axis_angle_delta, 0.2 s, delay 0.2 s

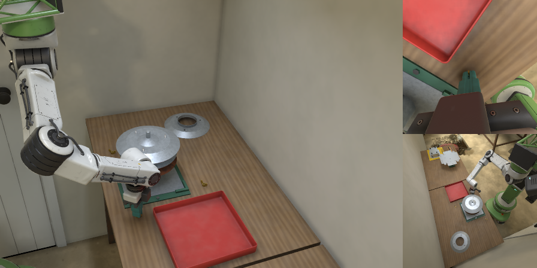R 481 -301 18, 0 0 -100, -85 -53 0, 2. Base. Camera 5 -1142 1044, 54 61 -58, 78 -63 6

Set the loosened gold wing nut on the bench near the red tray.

position: 0.0 0.0 0.0; rotation: -0.54 -0.84 -0.02 0.1; gripper: 1.8
base: 0.0 0.0 0.0
